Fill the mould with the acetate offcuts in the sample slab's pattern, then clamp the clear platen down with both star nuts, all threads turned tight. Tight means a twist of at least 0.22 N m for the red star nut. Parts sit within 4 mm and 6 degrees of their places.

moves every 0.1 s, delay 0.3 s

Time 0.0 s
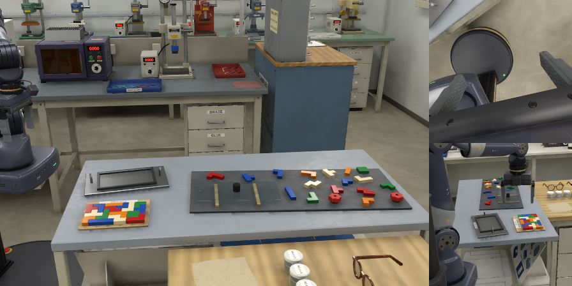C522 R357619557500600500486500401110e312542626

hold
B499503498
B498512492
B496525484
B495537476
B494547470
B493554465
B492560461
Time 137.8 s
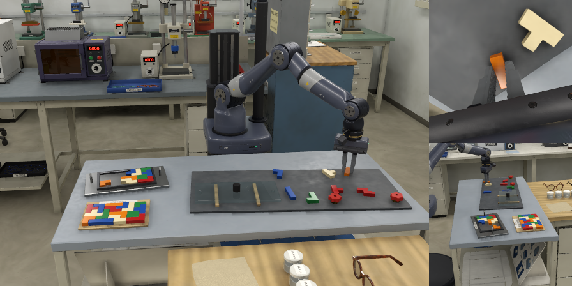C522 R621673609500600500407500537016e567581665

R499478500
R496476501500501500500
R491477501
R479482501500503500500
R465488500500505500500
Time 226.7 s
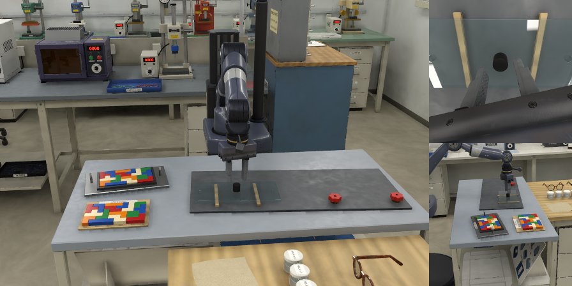C522 R521663566500600499406499466040e518578647

R500508501
R499505501
hold
R499500500
R500499500500500500475
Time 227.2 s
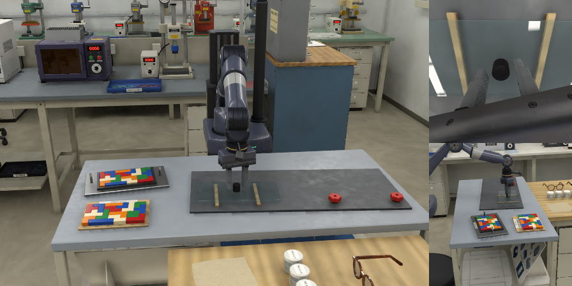C522 R521668567500600500406500466040e517580646

hold
R500499501
hold
hold
hold
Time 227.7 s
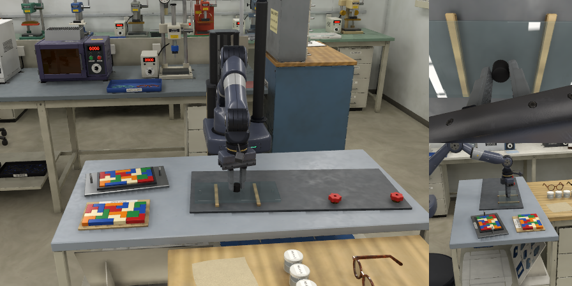C522 R521669566500600500406500466023e517581646

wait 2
R500496501
R499492501
R497485501
R493481503
R483479506500499500500
R471479510500498500500
R459482513500498500500
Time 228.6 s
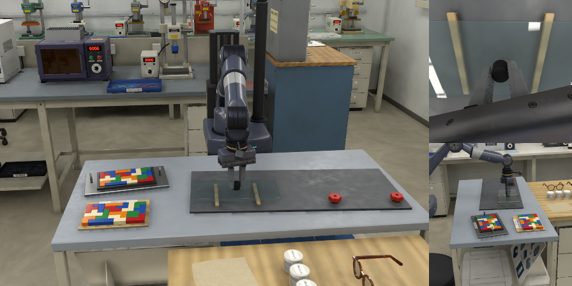C522 R520665567500600500406500466023e517579647

R450487516500497500500
R445493518500497500500
R444496518500497500500
R445498518500497501500
R444498518500496501500
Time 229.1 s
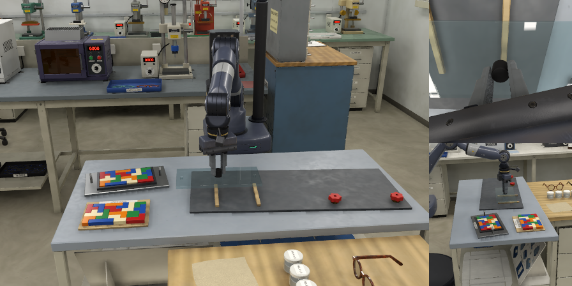C522 R499657572501600500408500462023e506572653

R445498518500496500500
R445498518500497500500
R444498518500497500500
R444498518500497501500
R444499518500497501500
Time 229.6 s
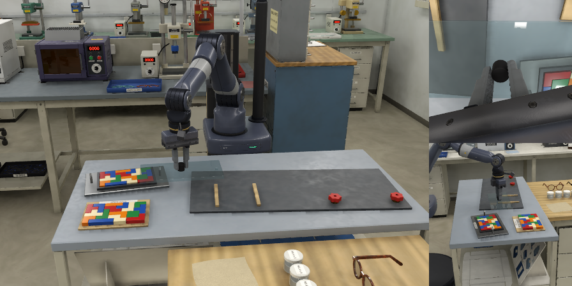C522 R469657581501600500410500456023e492571658

R445499518499497500500
R449500517499497500500
R455502515500497500500
R468502511
R480502507500499501500
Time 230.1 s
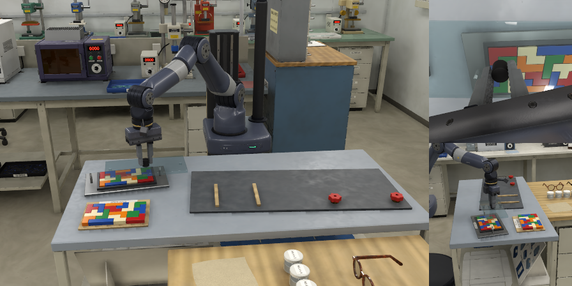C522 R438657590501600499413500450023e478576660

R491501503
R498501502
hold
R501498501
hold
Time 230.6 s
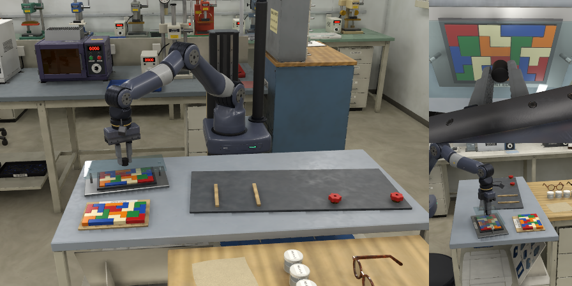C522 R425659593500600500415500448023e472580661

hold
hold
hold
R502497501
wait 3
R500499501
R500501501
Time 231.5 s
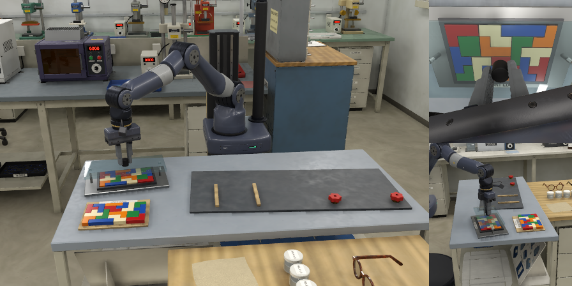C522 R425659593500600500415500448023e472580661

R500502501
R501502501
R501501501
R501502501
R500502501
R500503501
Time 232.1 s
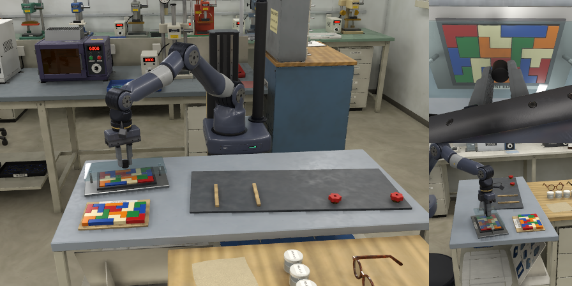C522 R425661593500600500415500448023e472580660

R501503501
R501503501
R501502501
R500503501
R500503501
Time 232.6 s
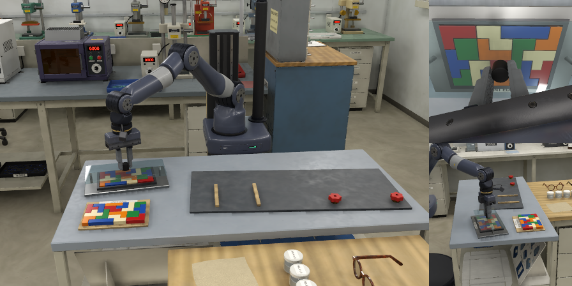C522 R425664593500600500415500448023e472581660

R501503501
R501504501
R501505501
R501504501
R500500501
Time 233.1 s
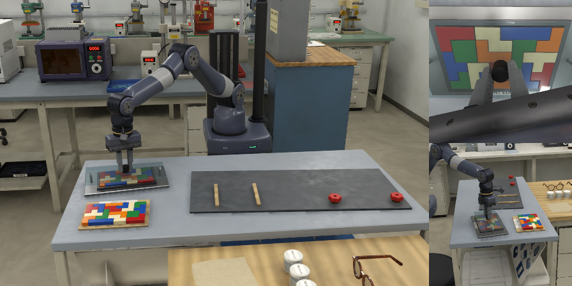C522 R425666593498600499415498448023e472581660

R500499501500500500500
hold
hold
R500498501
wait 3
R501499501500500500510
R501499501500500500505
hold
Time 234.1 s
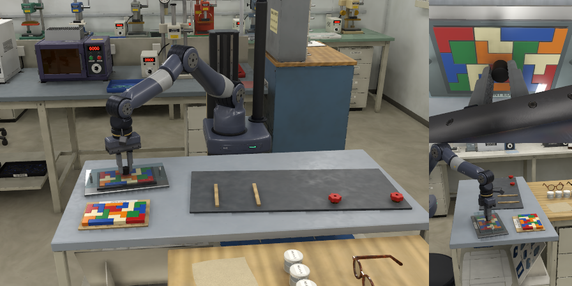C522 R425667593500600500415500448023e471583659

hold
R501498500
R501496501
R501492501
R501486501
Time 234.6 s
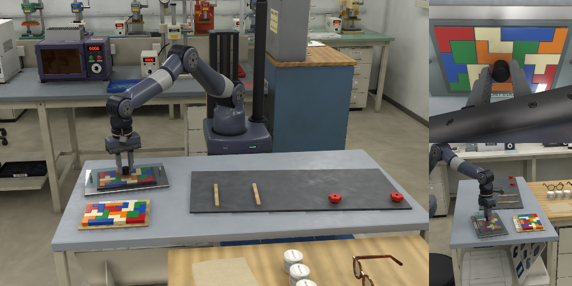C522 R425667593500600500415500448028e471582659

R504483499500500500519
R511484497
R522487494500501500500
R537491489
R550496485500501500500
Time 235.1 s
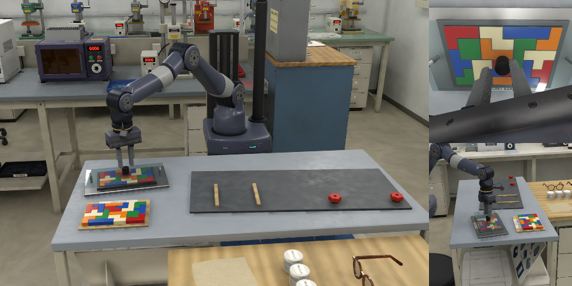C522 R427661593500600500415500448028e473580660

R557498482500502500500
R561499481500502500500
R563499481500502500500
R563499481500502500500
R563500480500502500500
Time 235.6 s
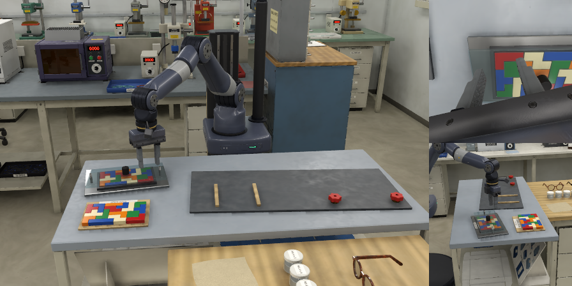C522 R454658585500600500413500450047e487573658

R563500480500502500500
R561499481500502499500
R562499481499502499500
R563500481499502500500
R562499481500502500500
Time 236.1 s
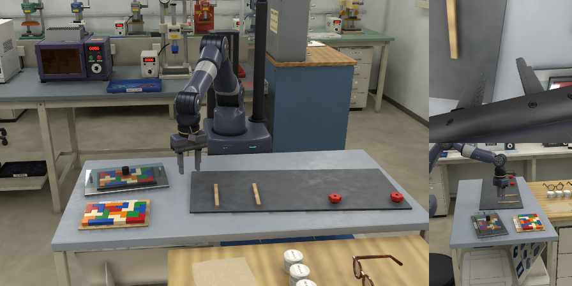C522 R489658574500600500411500454047e503573653

R561499481500502500500
R561500480500502499500
R562503481500502499500
R560507482
R555509483499502500500
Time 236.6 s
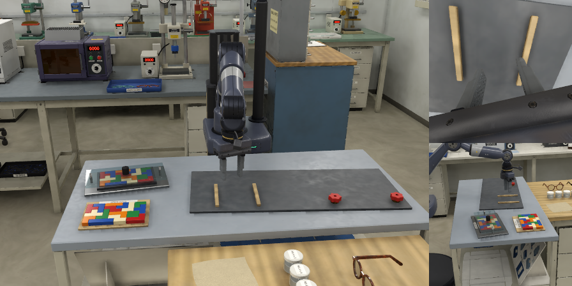C522 R523659564499600500409500458047e519580646

R546511485
R533512490
R518511495
R507507498
R502504499
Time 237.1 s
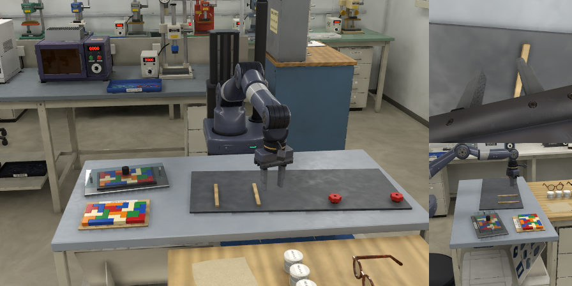C522 R551664556499600500408499460047e533596638

R500501500
hold
R499499501500501500500
hold
hold
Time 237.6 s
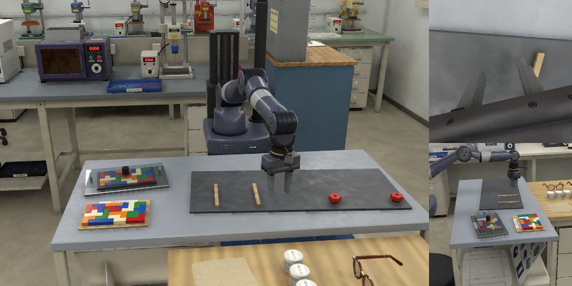C522 R553667555500600500408500460047e534599637

hold
hold
R498500501
hold
R498499501
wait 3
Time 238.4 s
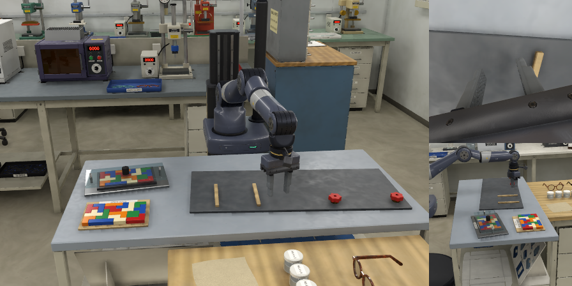C522 R553667555500600500408499461047e534599637

B500506500
B500518500
B500533501
B500546501
B499554501
B499558501
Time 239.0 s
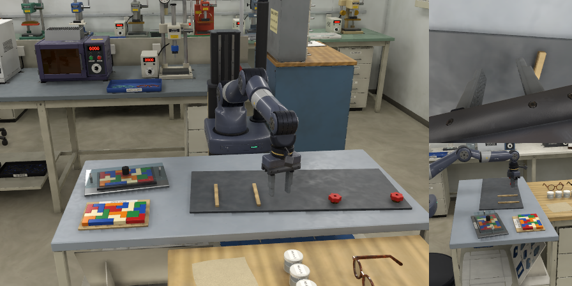C522 R557667556500600500408500461047e541599638

B499556501
B500552501
B500542501
B500531501
B500516501
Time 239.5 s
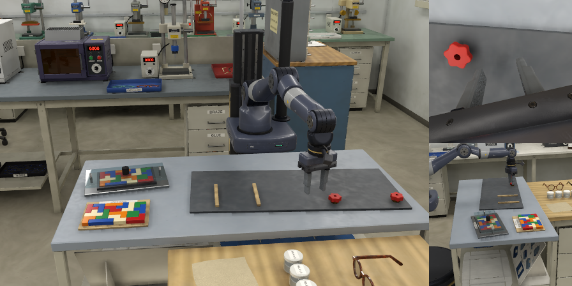C522 R588667560499600500408499460047e571599642

hold
hold
hold
hold
hold
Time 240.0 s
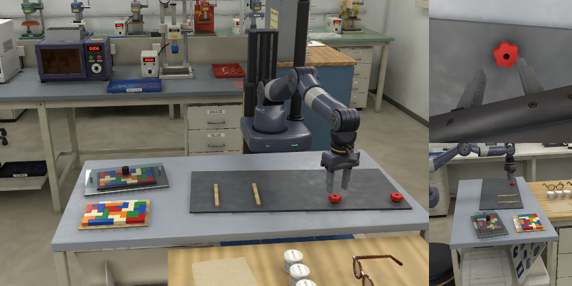C522 R599667561499600500408499460047e579599643

hold
hold
R499499499499501500500
R498500498498501499500
R498501495496502498500
R497502493495502498500
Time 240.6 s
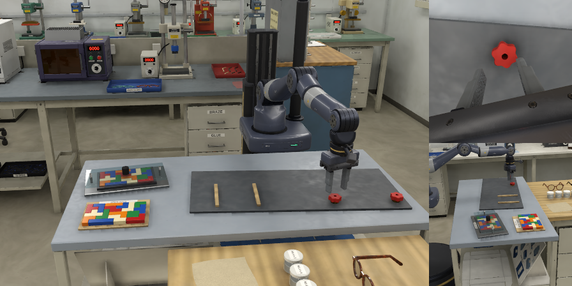C522 R599667561500600500408499460047e580599643

R497504494496502498500
R497505496497502498500
R498506498
R499506499
R500506500
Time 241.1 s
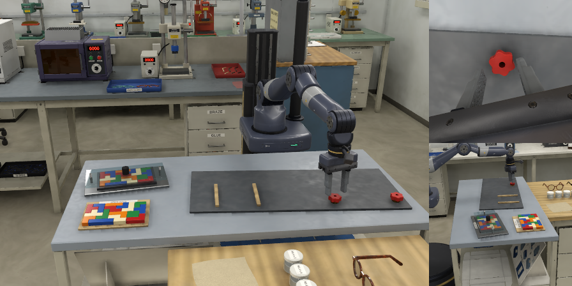C522 R598669558503600493407500463047e578597644

R499504501
R499502501
R499501501
R500500501499500500482
hold
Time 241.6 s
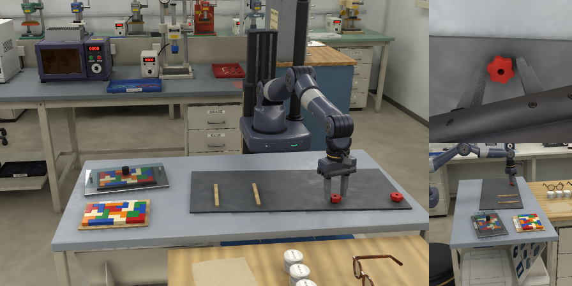C522 R598672557503600492407500464047e578598643

hold
hold
hold
hold
R499499501500500500494
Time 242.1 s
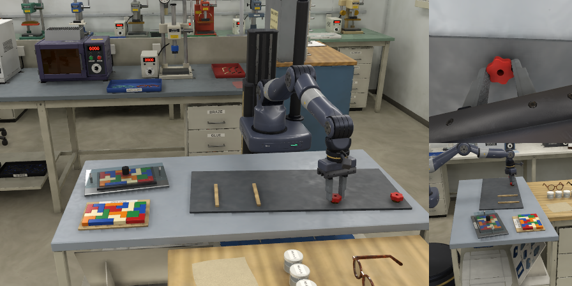C522 R598672557503600492407500464034e578598643

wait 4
R499495501
R499490501
R500483500
R499479501
R497477502500499500500
R492478503500498500500
R481483507500494500500
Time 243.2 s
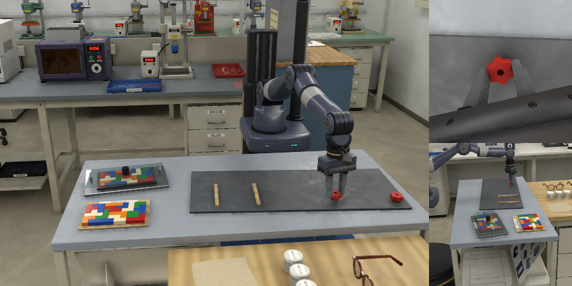C522 R598668557503600491407500464034e578596644

R468489512500489500500
R454493517500483500500
R444497520501480500500
R439499522501479500500
R437499523500478500500
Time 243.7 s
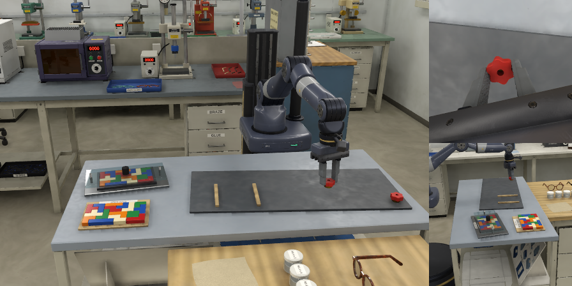C522 R588659561504600492412500452034e570585649

R438499523500478500500
R438499523500477500500
R437499523500477500500
R437499523500477500500
R438499522500478501500
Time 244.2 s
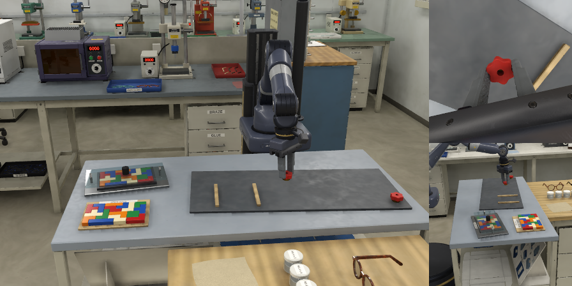C522 R554659572507600495438500421034e554575656

R438499522500478501500
R437499523500477500500
R437499523500477500500
R437499523500477500500
R438499523500477501500
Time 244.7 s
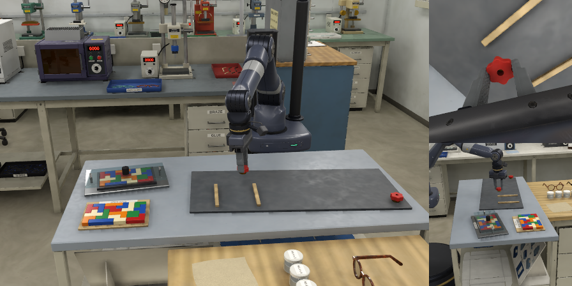C522 R519658583508600498477500403034e537574661

R438499523500478501500
R438500523500478500500
R443501521499479500500
R450501518499482500500
R463501514500487501500
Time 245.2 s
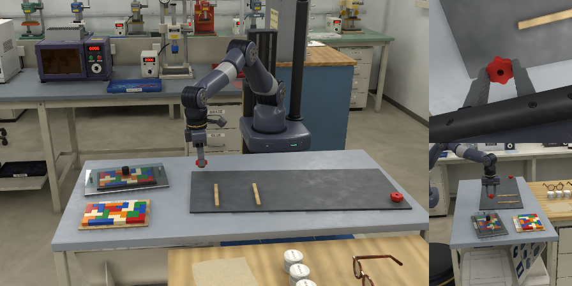C522 R488658593508600502515500401034e524579663

R476503509500491501500
R489502504500495501500
R497501502
R501500501
hold
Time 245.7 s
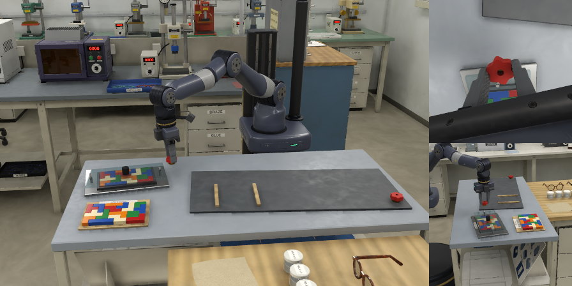C522 R463660601508600503544500410034e510589664

hold
hold
R501499500
R502499500
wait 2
R501499501
hold
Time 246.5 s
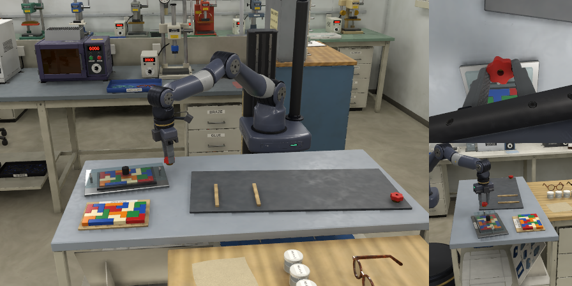C522 R463660601507600504544500410034e511589664

B500499500
B500491499
B500481498
B500475498
B499480499
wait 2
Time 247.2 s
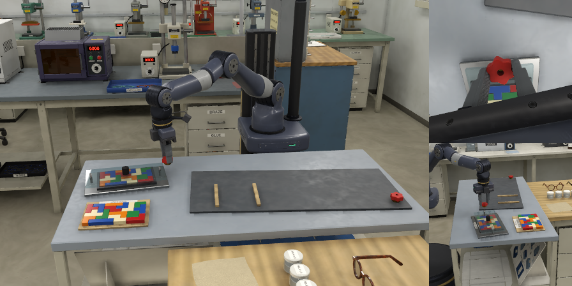C522 R458660601507600504544500410034e504589664

hold
hold
hold
hold
hold
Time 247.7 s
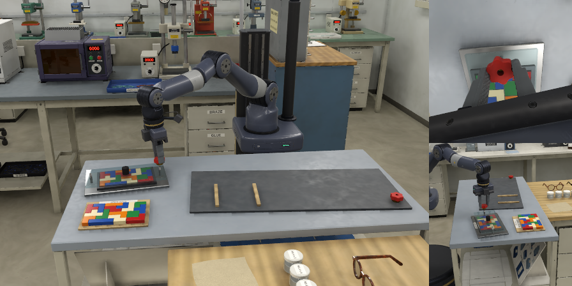C522 R454660601507600504544500410034e502589664

R501500501
R501502501
R500503500
R500504500
R501504501
R501503501
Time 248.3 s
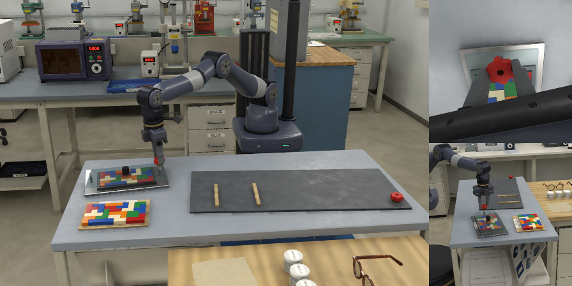C522 R454661601507600504544500410034e501590664

R500502501
R500503501
R501503501
R501503501
R500502501
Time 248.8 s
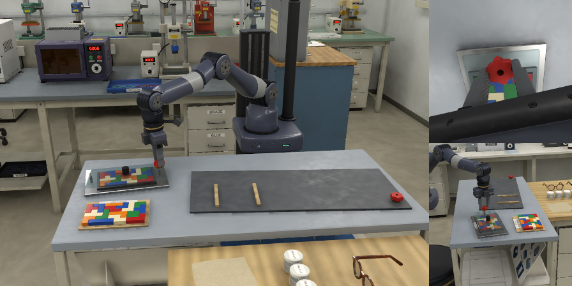C522 R454663601507600504544500410034e501590663

hold
hold
R500499501
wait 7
R500499501500500500511
hold
hold
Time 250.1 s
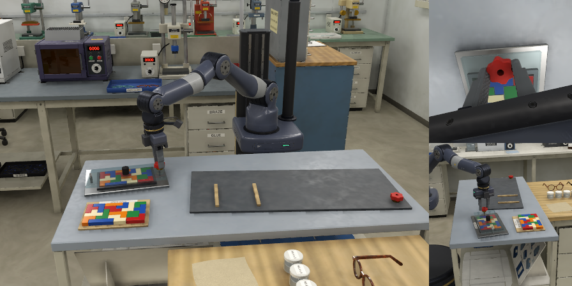C522 R454665601507600504544500410034e501590663

hold
hold
R501500500499500502500
R501500500498500505500
R501498501497500506500
R501498502497500505484
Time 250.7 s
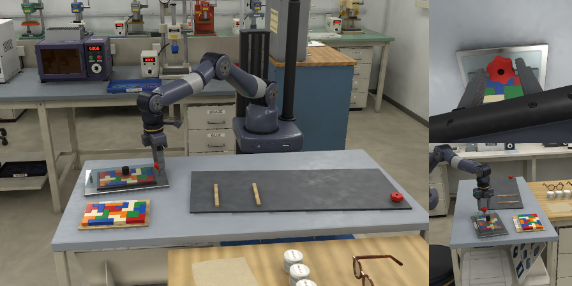C522 R454665601506600503544500410045e501590664

hold
hold
hold
R499499501500502500500
R499500500500514500495
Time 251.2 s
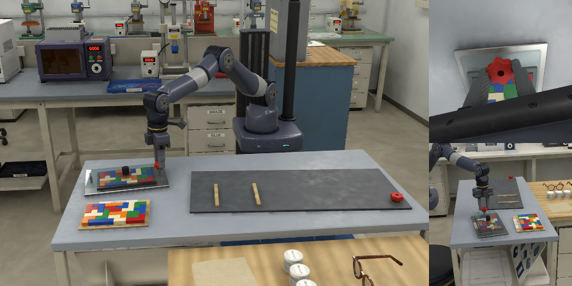C522 R454665601500600500544500410034e504584665

R499500500500529501500
R499500500500542501500
R499500501500552500500
R499500501500556500500
R499500501500557500500
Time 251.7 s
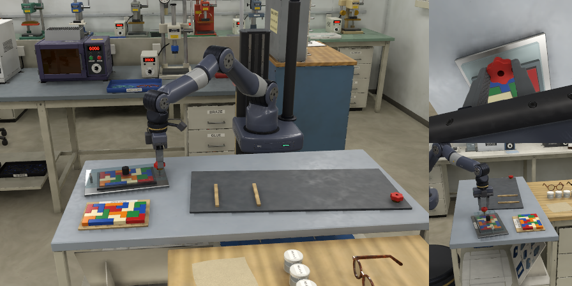C522 R454665601500600500507500400034e504584665

R499500501500556500500
R500500502500556500500
R500500502500557500500
R500500502500557500500
R500500502500557500500
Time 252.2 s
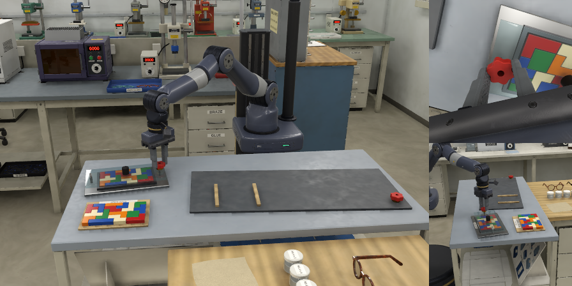C522 R454665600500600499417499444034e504584665

R500500502500557500500
R500500502500557500500
R501500502500557500500
R501500502500557500500
R501500502500556500500
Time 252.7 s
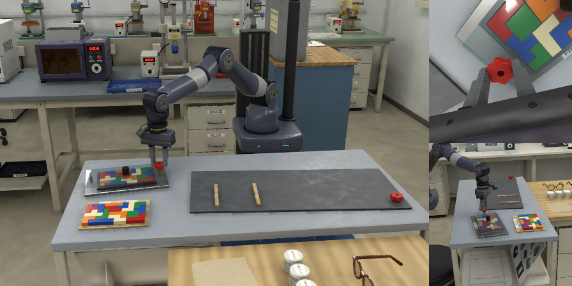C522 R454665600499600499411500545034e504585665

R501500502500556500500
R502500502500556500500
R502500502500557500500
R502500501500557500500
R502500501499556500500
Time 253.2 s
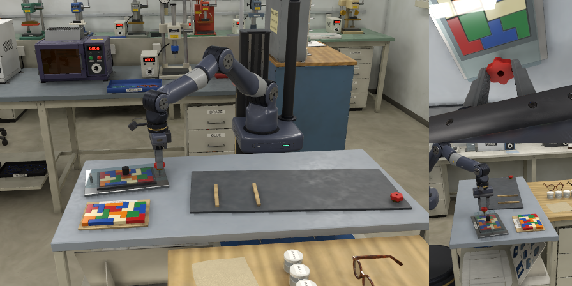C522 R453665600499600500484500599034e504585665

R502500501499557500500
R502500500499557500500
R501500500499557500500
R501500500499557500500
R501500500499554500500
